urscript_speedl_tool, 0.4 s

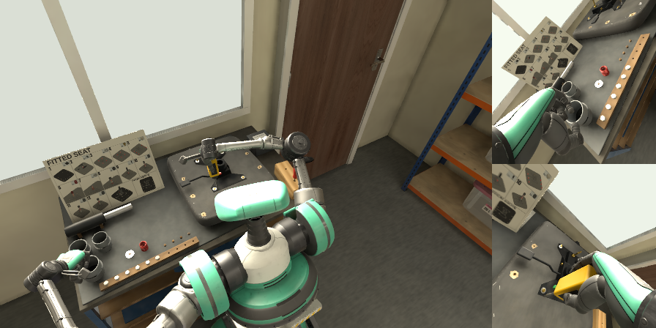R -134 912 901, 16 98 8, -34 -2 94, 36, tips 15 21 124, 22 71 126, 4 72 125, -12 72 122, -28 86 110. L -534 1007 475, -1 100 0, 3 0 -100, 10, tips 17 -29 106, 18 -65 107, 6 -43 74, -10 -40 66, -21 -39 59. Base. Camera 1914, 1 71 71, 100 -2 0

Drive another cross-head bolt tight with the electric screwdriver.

speedl(in_tool([0.000, 0.001, 0.000, 0.01, 0.00, 0.02]), a=5) # right
rq_move(201) # right
set_thumb([0.000, 0.000, 0.000]) # right
set_index([0.000, 0.000, 0.000]) # right
set_middle([0.000, 0.000, 0.000]) # right
set_ring([0.000, 0.000, 0.000]) # right
set_little([0.000, 0.000, 0.000]) # right
speedl(in_tool([0.000, 0.000, 0.000, 0.00, 0.00, 0.00]), a=5) # left
rq_move(228) # left
set_thumb([0.000, 0.000, 0.000]) # left
set_index([0.000, 0.000, 0.000]) # left
set_middle([0.000, 0.000, 0.000]) # left
set_ring([0.000, 0.000, 0.000]) # left
set_little([0.000, 0.000, 0.000]) # left
set_base([0.000, 0.000, 0.000])
